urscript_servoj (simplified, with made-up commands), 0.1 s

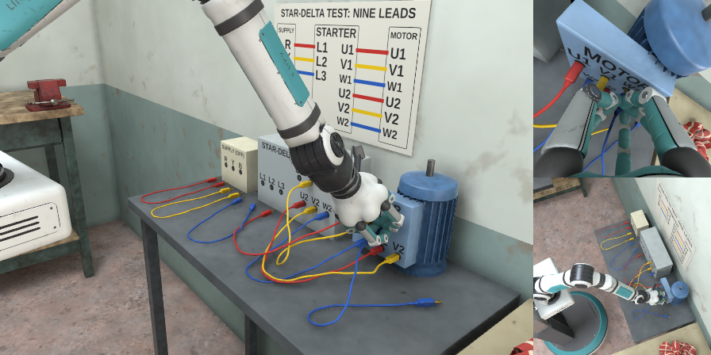R joints 34 43 106 -51 -17 143, 653 -326 109, 67 -17 -72, -46 -86 -21, 7, tips 0 -11 140, 6 -3 138, 6 7 139, -3 13 141, -11 -9 141. Torso joints 718. Base. Camera -56 -674 493, 69 63 -35, 68 -74 0
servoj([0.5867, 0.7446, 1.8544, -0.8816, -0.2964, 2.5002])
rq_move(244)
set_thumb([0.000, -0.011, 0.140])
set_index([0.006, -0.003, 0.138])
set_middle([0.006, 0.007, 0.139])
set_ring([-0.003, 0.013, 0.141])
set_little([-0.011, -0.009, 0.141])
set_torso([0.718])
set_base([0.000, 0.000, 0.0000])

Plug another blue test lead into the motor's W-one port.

servoj([0.5856, 0.7472, 1.8502, -0.8816, -0.2959, 2.5023])
rq_move(255)
set_thumb([0.000, 0.000, 0.132])
set_index([-0.010, 0.003, 0.125])
set_middle([-0.005, -0.008, 0.124])
set_ring([0.004, -0.010, 0.124])
set_little([0.010, 0.005, 0.123])
set_base([0.000, 0.000, 0.0001])
